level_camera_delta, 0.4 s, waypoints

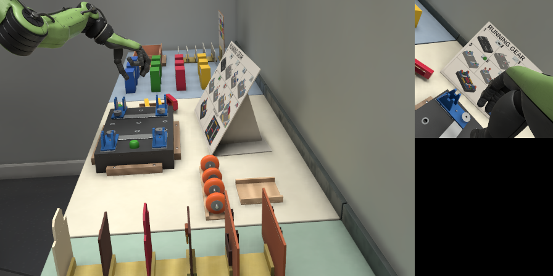R -236 365 1370, 15 99 -2, 93 -13 33, 35, tips 15 22 124, 24 72 126, 7 72 125, -10 40 66. Base. Camera 566, -1 39 92, 100 3 0

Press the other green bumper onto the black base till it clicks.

R500500502500500500501t500500500i500499500m500500500r500500499 B500500580
